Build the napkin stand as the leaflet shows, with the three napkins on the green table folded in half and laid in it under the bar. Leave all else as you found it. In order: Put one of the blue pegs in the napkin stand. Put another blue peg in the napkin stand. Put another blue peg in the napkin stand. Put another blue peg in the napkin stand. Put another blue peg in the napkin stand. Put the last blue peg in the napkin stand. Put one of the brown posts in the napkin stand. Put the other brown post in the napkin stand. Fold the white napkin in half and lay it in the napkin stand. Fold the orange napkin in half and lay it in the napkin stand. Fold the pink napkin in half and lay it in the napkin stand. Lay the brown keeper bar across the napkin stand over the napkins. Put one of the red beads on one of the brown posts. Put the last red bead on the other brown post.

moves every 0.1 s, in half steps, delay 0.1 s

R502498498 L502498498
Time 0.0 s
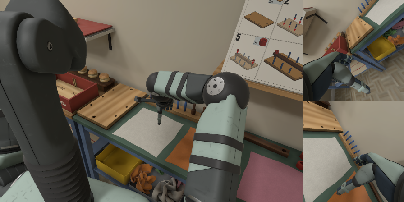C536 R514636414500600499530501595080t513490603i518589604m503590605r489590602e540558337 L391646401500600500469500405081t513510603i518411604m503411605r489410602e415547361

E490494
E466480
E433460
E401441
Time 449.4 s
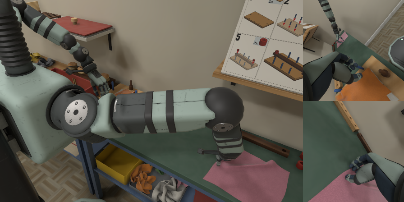C536 R570671387501600500540500592020t511523605i518556605m503556605r489555602e536564334 L441637454500600500416500555020t513477604i518444606m504444605r489444602e367545466

R455500526t507501499
R458500526
R459500524
R461500523t501499500
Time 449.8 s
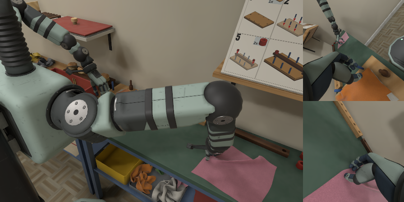C536 R561671392500600500540500592019t516524604i518555605m503556605r489555602e536562338 L441637454500600500416500555020t513477604i518444606m504444605r489444602e367545466

R465500519
R470500516t499499500
R475502514
R479502513t500499501
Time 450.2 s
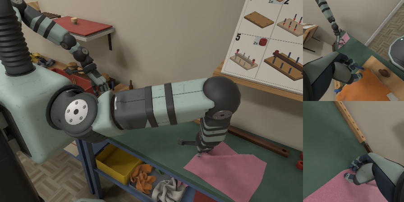C536 R554671396500600500540500592019t514523604i518555605m503556605r489555602e536562341 L441637454500600500416500555020t513477604i518444606m504444605r489444602e367545466

R483500509t501500501i500501500
R486502506
hold
R494502500
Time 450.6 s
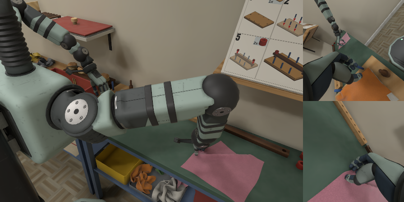C536 R552671398500600500540500592021t510522605i518556605m503556605r489555602e536561342 L441637454500600500416500555020t513477604i518444606m504444605r489444602e367545466

Rt506501500
hold
R499496499500500500500t507501500
R499488499t507501500
R503480500t503501500
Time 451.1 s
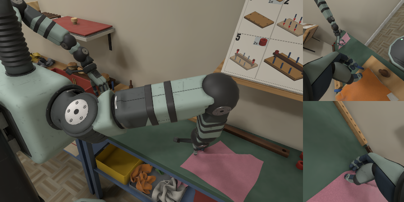C536 R552670398500600499540501592020t516523605i518556605m503556605r489555602e536560342 L441637454500600500416500555020t513477604i518444606m504444605r489444602e367545466

R514474500501502501500t498500500
R525470503t497500500
R537478505501504499500t497500500
R542490508
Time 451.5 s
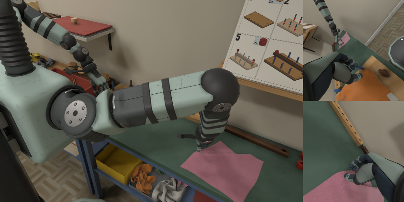C536 R557665399500600500541500591020t514523605i518556605m503556605r489555602e535557341 L441637454500600500416500555020t513477604i518444606m504444605r489444602e367545466

R542498508500504500500
R544498510500506500500
R545496508500506500500
R544496507500506500500
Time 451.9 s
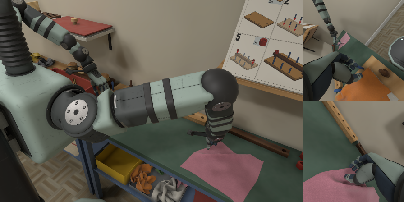C536 R567665401499600500545500589020t513523605i518556605m503556605r489555602e536560343 L441637454500600500416500555020t513477604i518444606m504444605r489444602e367545466

R544498507
R541502507500504500500
R533514507
R524526504
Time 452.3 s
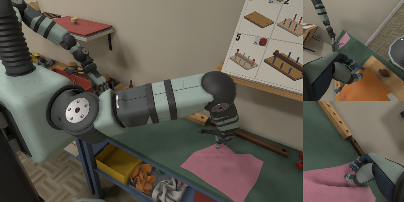C536 R577667403499600500547501588020t513523605i518556605m503556605r489555602e537564347 L441637454500600500416500555020t513477604i518444606m504444605r489444602e367545466

R514524500500502497500
R506516500
hold
hold
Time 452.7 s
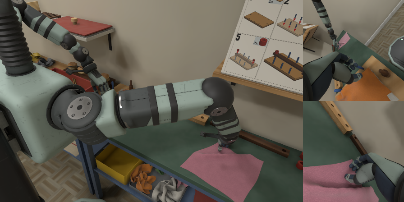C536 R579671403500600500548500588020t513523605i518556605m503556605r489555602e537568349 L442637454500600500416500555020t513477604i518444606m504444605r489444602e367545466

hold
R499498499
hold
R499500499
R497502500
R497502500
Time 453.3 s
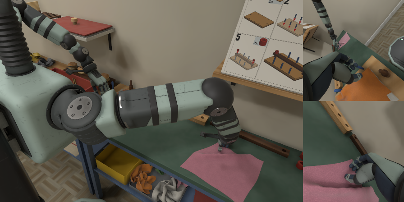C536 R579671403500600500548500588020t513523605i518556605m503556605r489555602e537568349 L441637454500600500416500555020t513477604i518444606m504444605r489444602e367545466

R496502499
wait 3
R497504500500498500500
R497502503500496500500
R494502506500494500500
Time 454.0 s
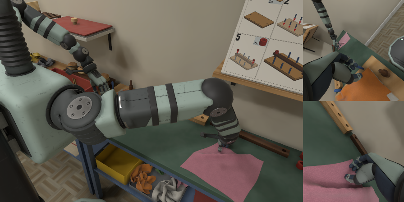C536 R579671404500600500547500588020t512523605i518556605m503556605r489555602e537568350 L441637454500600500416500555020t513477604i518444606m504444605r489444602e367545466

R493502510500490500500
R493502513500488500500
R493502518500486500500
R490502521500484500500t504505499
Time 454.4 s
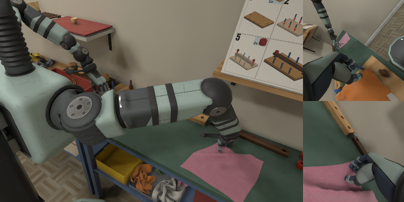C536 R578671406500600500540500591023t510519605i518556605m503556605r489555602e537569352 L441637454500600500416500555020t513477604i518444606m504444605r489444602e367545466

R490502521500482500500t504506499
R490500521501482501500t505507499
R489500520503484500500
R489500517501484499500
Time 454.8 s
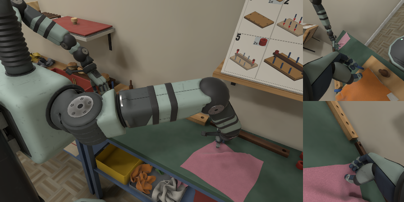C536 R577671410500600500528500596019t513523604i518555605m503555605r489555602e537571355 L441637454500600500416500555020t513477604i518444606m504444605r489444602e367545466

R486500517500482500500
R486500517500482500500
R486502517500484500500
R483502517500484500500
